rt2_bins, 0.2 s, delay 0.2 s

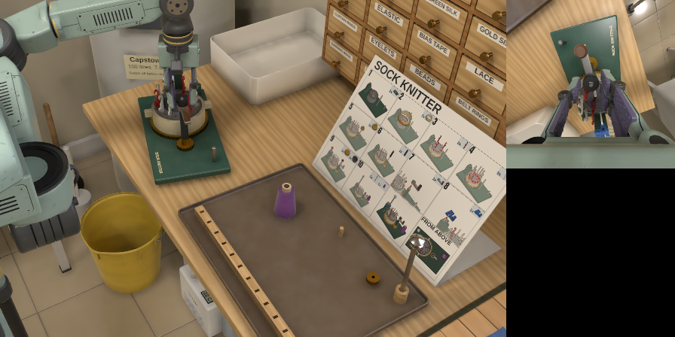R 603 275 170, -1 0 -100, -90 44 1, 33. Base. Camera 195 -811 1016, 35 64 -68, 88 -47 2

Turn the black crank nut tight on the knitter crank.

0 128 128 128 128 128 213 184 128 128 128
